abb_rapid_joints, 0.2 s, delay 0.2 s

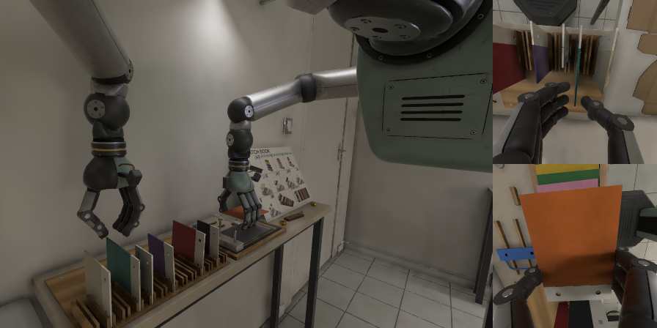R joints 92 13 -111 96 -69 0 -9, 487 -31 902, 0 0 -100, -100 -1 0, 83, tips 0 -52 145, 23 48 146, 0 48 146, -23 48 146. L joints 105 46 -121 99 -68 7 52, 533 297 956, 0 -1 -100, -1 100 -1, 17, tips 0 18 145, 23 -16 147, 0 -17 146, -23 -17 147. Torso joints 799. Base. Camera 28 496 1166, 63 -77 -14, -77 -64 5
T_ROB_R: MoveAbsJ [91.9,13.4,-111.1,95.6,-69.1,-0.3,-8.7], vmax, fine, tool0;
T_ROB_R: g_MoveTo 82.7;
T_ROB_R: Set_thumb [0.0,-52.5,144.5];
T_ROB_R: Set_index [23.0,48.2,146.3];
T_ROB_R: Set_middle [0.0,48.0,146.1];
T_ROB_R: Set_ring [-23.0,48.1,146.4];
T_ROB_L: MoveAbsJ [105.0,46.4,-121.0,99.2,-68.3,7.3,51.9], vmax, fine, tool0;
T_ROB_L: g_MoveTo 17.5;
T_ROB_L: Set_thumb [0.0,18.4,144.9];
T_ROB_L: Set_index [23.0,-16.2,146.9];
T_ROB_L: Set_middle [0.0,-16.7,146.5];
T_ROB_L: Set_ring [-23.0,-16.7,146.7];
Set_torso [799.5];
Set_base [0.0,0.0,0.0];

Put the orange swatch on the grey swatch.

T_ROB_R: MoveAbsJ [91.4,12.9,-111.8,95.3,-68.7,-1.8,-9.0], vmax, fine, tool0;
T_ROB_R: g_MoveTo 67.8;
T_ROB_R: Set_thumb [0.0,-28.3,143.7];
T_ROB_R: Set_index [23.0,35.7,146.7];
T_ROB_R: Set_middle [0.0,34.4,146.4];
T_ROB_R: Set_ring [-23.0,35.8,146.7];
T_ROB_L: MoveAbsJ [103.9,46.3,-121.2,98.6,-67.5,6.7,51.5], vmax, fine, tool0;
T_ROB_L: Set_thumb [0.0,18.5,144.8];
T_ROB_L: Set_index [23.0,-16.9,146.1];
T_ROB_L: Set_middle [0.0,-16.8,146.4];
T_ROB_L: Set_ring [-23.0,-16.7,146.6];
